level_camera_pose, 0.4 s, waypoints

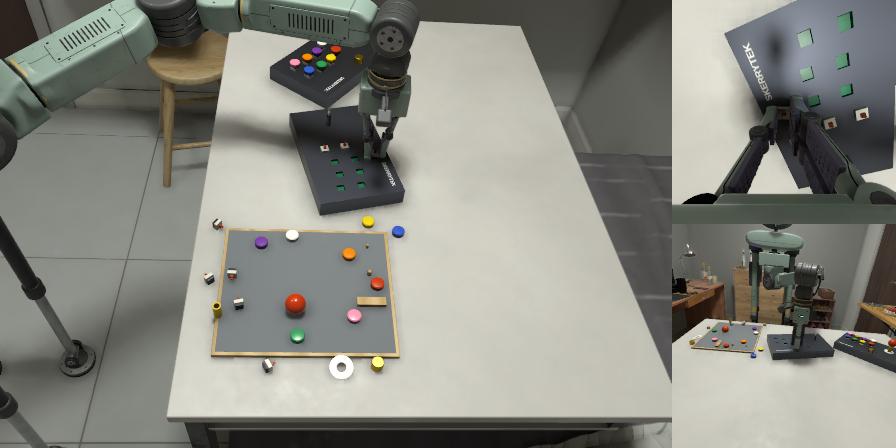R 125 731 816, 0 100 0, -100 0 8, 13. Camera 789, 5 76 65, 100 -7 0
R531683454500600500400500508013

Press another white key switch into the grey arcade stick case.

R529679453500600500400500499007
